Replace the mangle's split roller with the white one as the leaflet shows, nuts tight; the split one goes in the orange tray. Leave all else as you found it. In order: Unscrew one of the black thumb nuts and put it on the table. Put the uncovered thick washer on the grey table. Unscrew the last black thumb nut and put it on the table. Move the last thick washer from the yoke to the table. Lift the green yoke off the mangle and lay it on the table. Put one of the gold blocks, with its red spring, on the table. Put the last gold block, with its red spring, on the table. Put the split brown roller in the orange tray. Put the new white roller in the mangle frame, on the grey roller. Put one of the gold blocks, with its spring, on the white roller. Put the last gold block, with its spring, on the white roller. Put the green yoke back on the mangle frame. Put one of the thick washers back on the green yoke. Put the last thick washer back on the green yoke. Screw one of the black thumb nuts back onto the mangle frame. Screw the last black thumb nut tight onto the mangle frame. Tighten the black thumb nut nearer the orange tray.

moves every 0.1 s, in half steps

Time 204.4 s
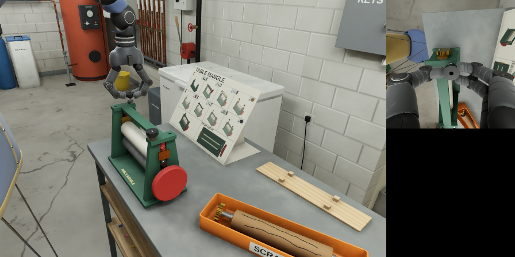C527 R445585476500600500589500546022t500476658i515522660m485520659e460449376

R496508502
R496508502500508500500
R496506502500542500500
R496502504500578498500
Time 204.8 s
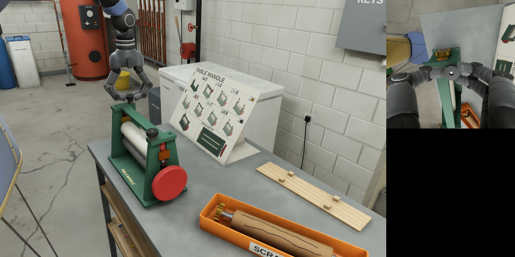C527 R445587475499600500594501535022t500476658i515522659m485520659e462451377

R494498505500598498500e526528501
R495498507500604500500
R497500506500604500500
R497500506498604500500e527530505
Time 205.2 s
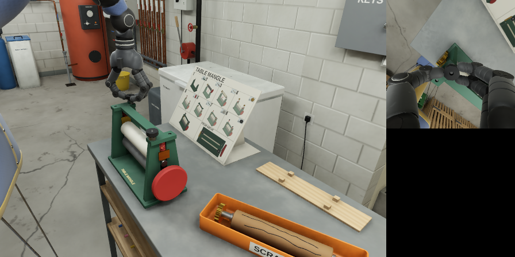C527 R445587476500600501594501465022t500476658i515522660m485520659e468457376

R499498506498604500500
R499498506498602500500
R499498506498604498500
R501500506498584498500e517524504
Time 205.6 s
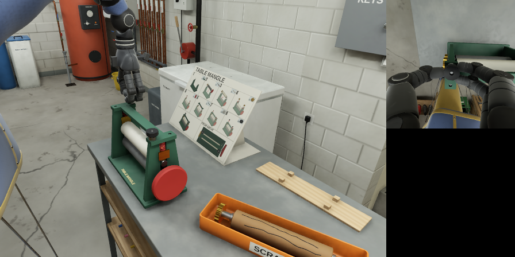C527 R445587476500600500545500411022t500477658i515522660m485521660e473463377

R498498504500546500500
R498498504
hold
hold
Rt500504498i500494498m500497499
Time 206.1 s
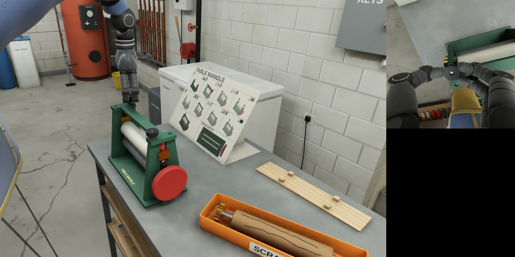C527 R445587476500600500527500404022t500477658i515523660m485521660e474464376

R498496502t500501500i500499500m500499500
R500492502t500499500i500501500m500501500
R500490500t500497500i500502500m500503500
R502486496t500496499i500503499m500504499
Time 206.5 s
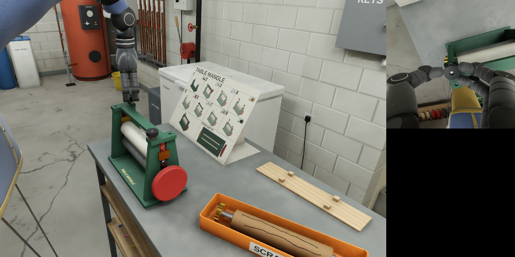C527 R445586476500600500527500404027t500474659i515525660m485523660e474464376

R501484490t500493499i500507499m500508499
R500488484t500487504i500514508m500515507
R502492480t500480514i500520518m500517517
R504494481t500477518i500517516m500515515
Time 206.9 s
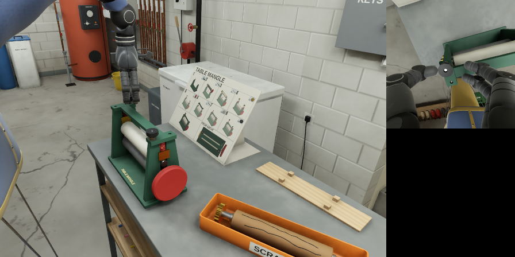C527 R446584473500600500527501404063t500456668i515543673m485541672e475463372

R503496486t500484513
Rt500496505i500504503m500507504
R498500498t500502501
Rt500504499
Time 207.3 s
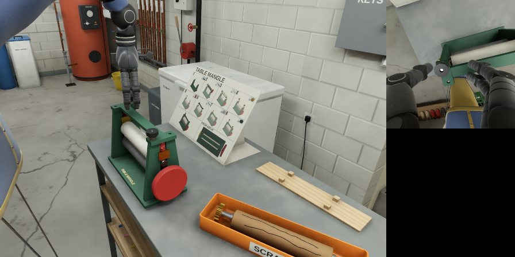C527 R447584471500600500527500404079t500448677i515550678m485549678e475463370

Rt500502499
R502498500
R525498491
R548498479
